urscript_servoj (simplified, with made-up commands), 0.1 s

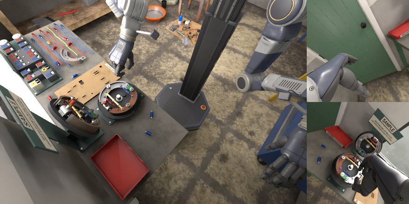R joints 62 57 -85 125 34 -89 50, 434 -188 159, 0 0 -100, 100 0 0, 10, tips 17 29 106, 18 65 108, 6 43 75, -10 40 66, -21 39 59. L joints 58 17 -12 114 39 -86 -32, 442 404 164, 29 0 -96, -96 0 -29, 96, tips 15 12 123, 21 -106 124, 4 -106 125, -13 -107 122, -28 -104 102. Torso joints 603. Base. Camera 700 138 640, -40 -27 -88, -59 81 2
right: servoj([1.0883, 0.9980, -1.4846, 2.1730, 0.6013, -1.5479, 0.8784])
right: rq_move(227)
right: set_thumb([0.017, 0.029, 0.106])
right: set_index([0.018, 0.065, 0.108])
right: set_middle([0.006, 0.043, 0.075])
right: set_ring([-0.010, 0.040, 0.066])
right: set_little([-0.021, 0.039, 0.059])
left: servoj([1.0065, 0.2972, -0.2019, 1.9812, 0.6735, -1.4992, -0.5560])
left: rq_move(0)
left: set_thumb([0.015, 0.012, 0.123])
left: set_index([0.021, -0.106, 0.124])
left: set_middle([0.004, -0.106, 0.125])
left: set_ring([-0.013, -0.107, 0.122])
left: set_little([-0.028, -0.104, 0.102])
set_torso([0.603])
set_base([0.000, 0.000, 0.0000])

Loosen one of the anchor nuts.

right: servoj([1.1042, 0.9772, -1.5172, 2.1684, 0.5699, -1.5270, 0.8741])
right: set_index([0.017, 0.065, 0.108])
right: set_middle([0.006, 0.044, 0.074])
right: set_little([-0.021, 0.039, 0.060])
left: servoj([1.0065, 0.2962, -0.2021, 1.9805, 0.6733, -1.4982, -0.5569])
